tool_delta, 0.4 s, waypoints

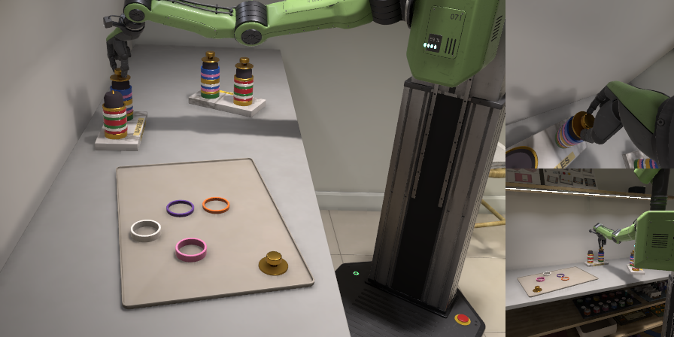R -341 487 1456, 0 100 0, -59 0 81, 20, tips 13 23 124, 18 70 125, 7 45 69, -10 41 62. Base. Camera 1450, 2 47 88, 100 -5 0

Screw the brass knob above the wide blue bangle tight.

R500500500500500500482t488514500i512487499m500500500r500500500 B500500500
